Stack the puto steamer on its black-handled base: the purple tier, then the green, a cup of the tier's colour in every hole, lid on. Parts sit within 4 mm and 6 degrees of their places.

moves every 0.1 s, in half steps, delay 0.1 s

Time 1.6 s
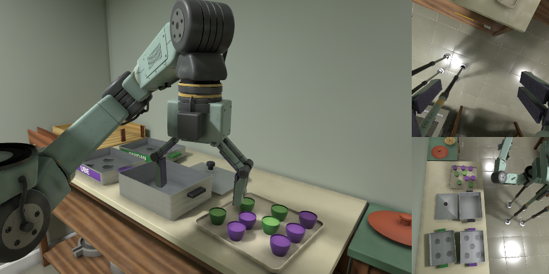C515 R498549347500600500595500467120e452520417

hold
B500502500
B499507500
B497514500
B495521500
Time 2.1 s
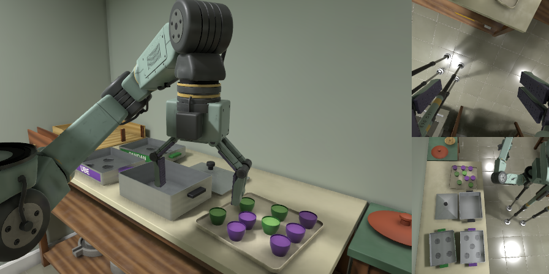C515 R497549348500600500595500467120e452520418

B494527501
B494532501
B493537500
B492540500
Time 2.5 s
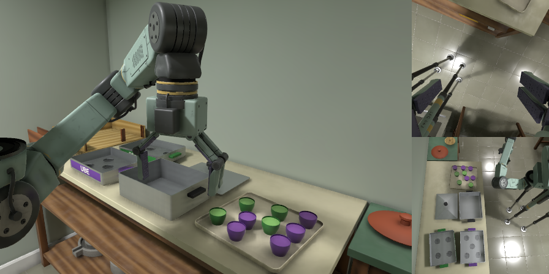C515 R488549355500600501595500468120e443520424

B491543501
B491543501
B492541500
B493540500
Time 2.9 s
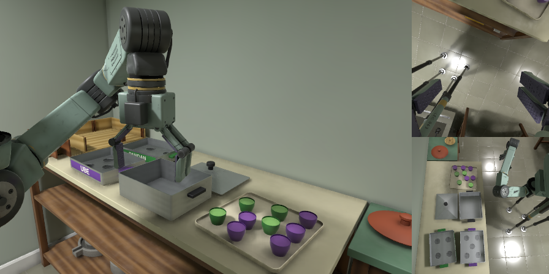C515 R474549367500600500595500468120e429520435

B493536501
B493532501
B494526500
B496520500
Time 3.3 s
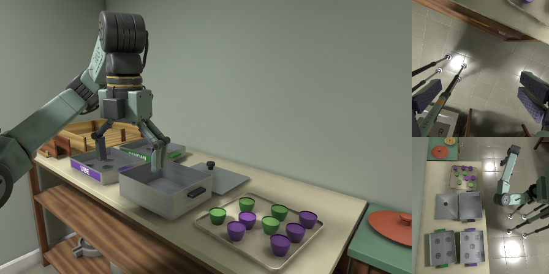C515 R462549376500600500595500468120e417520445

B498513500
hold
hold
hold
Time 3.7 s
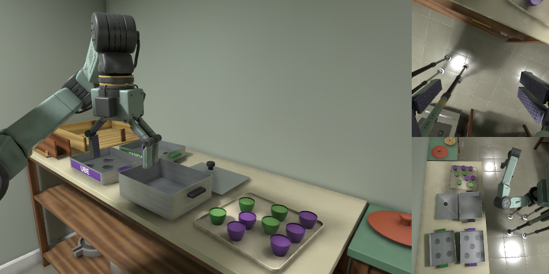C515 R458549379500600500595500468120e412520449

hold
hold
R495504518501500499460
R490510536503502500460
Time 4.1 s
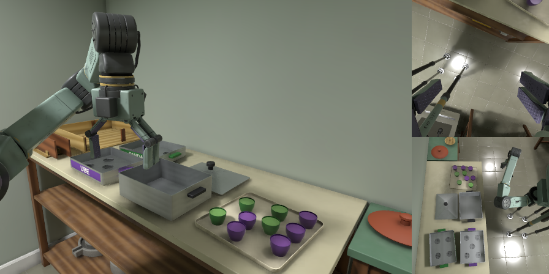C515 R458549380501600501595500468120e412521450

R482516564504504499460e443516530
R476520584507504496500e418512531
R471524599512504495500e396510531
R471526602513506496500e391506523
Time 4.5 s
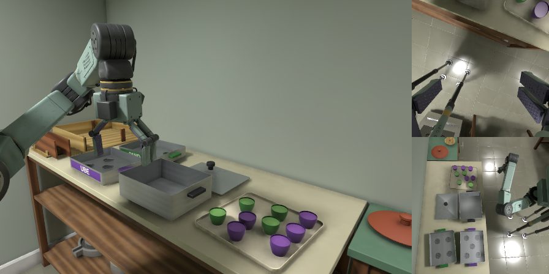C515 R454553396503600506594499465117e396524456

R472526603513508496460e386500511
R472526606514508495460e382498504
R470524607516508494460e391506499
R470524605517508492460e394510493
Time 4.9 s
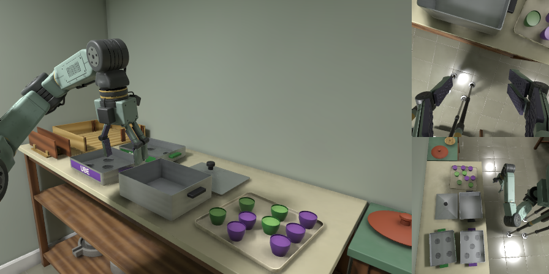C515 R448558418507599515592500460083e372525458

R470526605517510492461e397516488
R470526605519510491500e406526488
R472526603517510492500e408520481
R473526605519510491500e411526478
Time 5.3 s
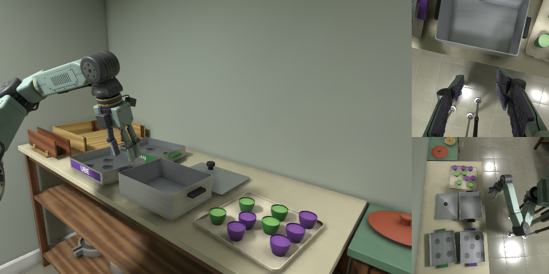C515 R442563437513596524589500454051e357529456

R472524606518510490500
R470524605518508490500
R473526605516508491500
R473524605518510490500
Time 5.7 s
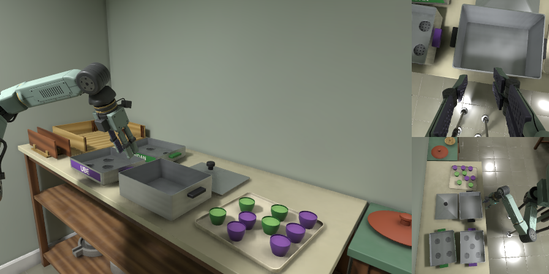C515 R436569462522591535585500448044e337540452

R473524605516510488500
R472524603515508489500
R473526605515508489500
R472526606515508489500
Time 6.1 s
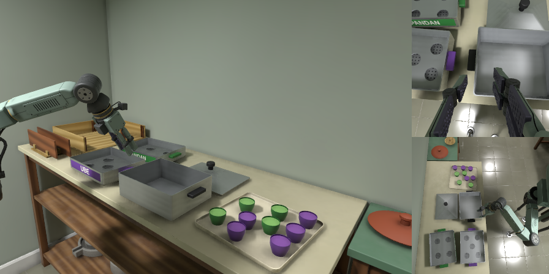C515 R430574481530586542582500443044e328550448

R473528605513506491500
R473528602512506492500
R476532599510506493500
R477536591509506492500
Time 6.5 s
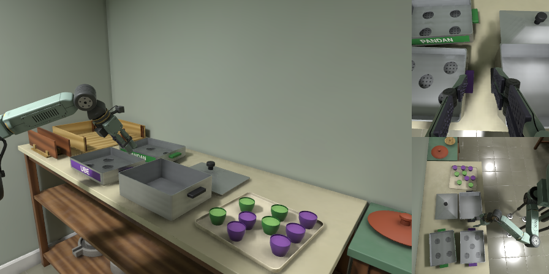C515 R424580503537580547579500438044e322561445

R485536562506504495500
R494532535504502496500
R499520514
R501508504
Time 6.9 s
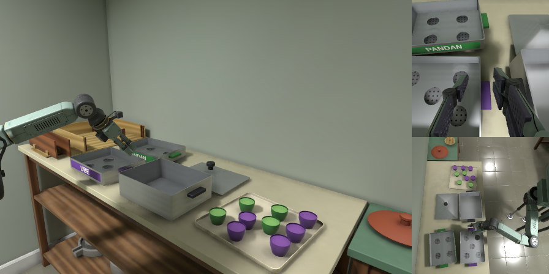C515 R421587514541577549577500436044e321569443

hold
hold
hold
hold
R501500499
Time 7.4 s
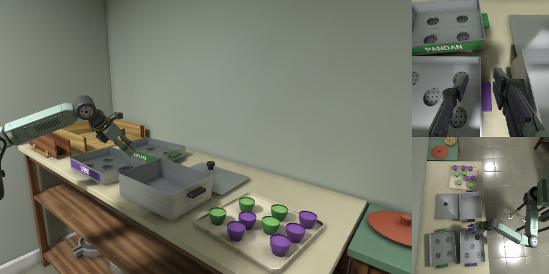C515 R421587514541577549577500436044e321570443

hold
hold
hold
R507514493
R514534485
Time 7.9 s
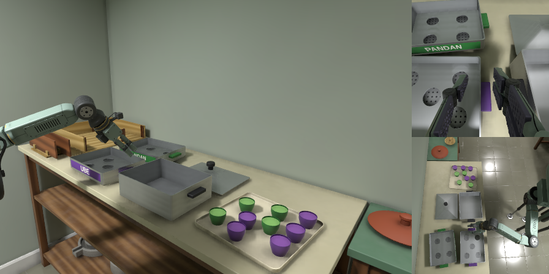C515 R422588514541577549577500436044e321570443

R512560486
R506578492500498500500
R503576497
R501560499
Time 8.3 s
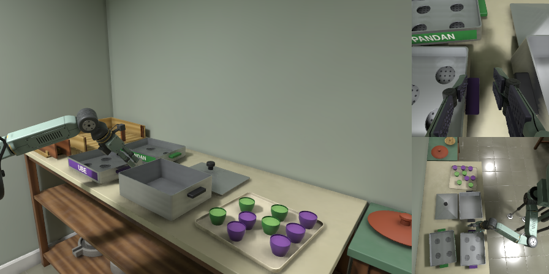C515 R424600512540577550577500437044e321576442

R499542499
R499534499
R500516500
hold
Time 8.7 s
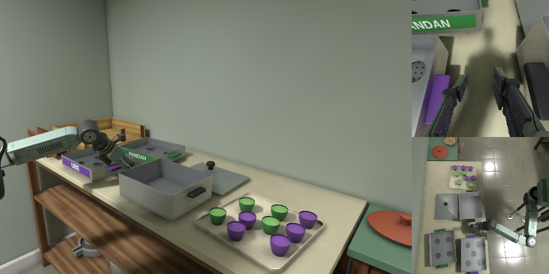C515 R424609512541577550577500437044e321582440

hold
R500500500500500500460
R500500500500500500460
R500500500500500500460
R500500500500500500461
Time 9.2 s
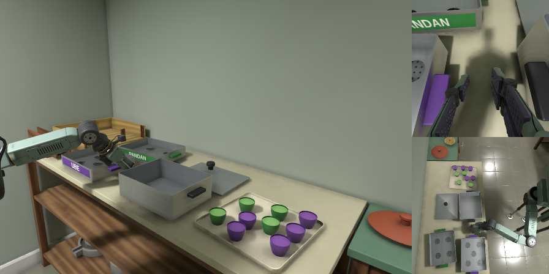C515 R424609512541577550578500437035e321582440

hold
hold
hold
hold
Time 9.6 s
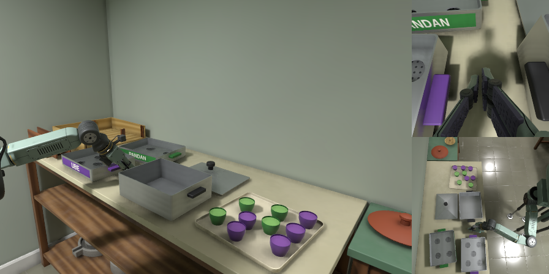C515 R424609512541577550578500437000e321582440

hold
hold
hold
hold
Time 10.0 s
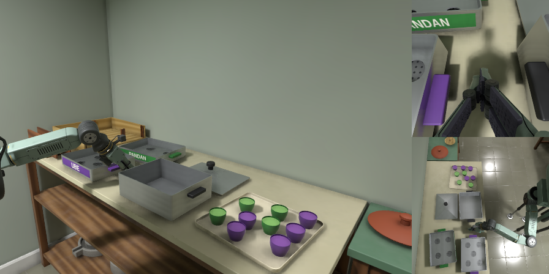C515 R424609512541577550578500437000e321582440

R499484501
R494468505500500500540
R481450512500500500540
R465440521500502500540
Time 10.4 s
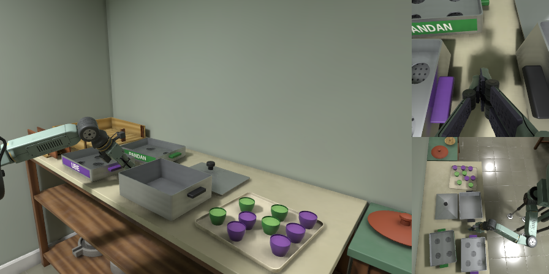C515 R423605512541577550578500437001e321580440

R450436529500500500540
R446444533500500500500
R455460527
R466472519
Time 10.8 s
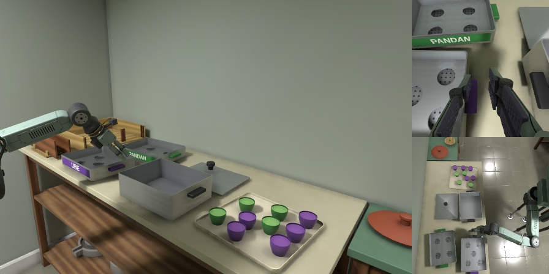C515 R413592518541577550577500437034e318574439

R484488509
hold
R500500500
hold
R500502500
R500516500
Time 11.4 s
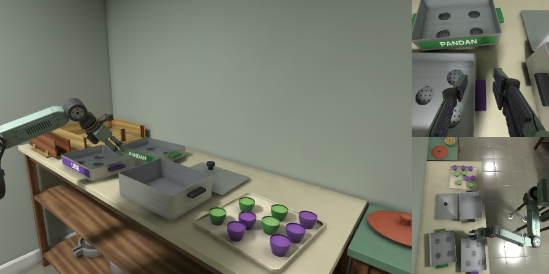C515 R410590520541577550577500436044e316572438

R500534500
R501552501
R500566500
R500562500
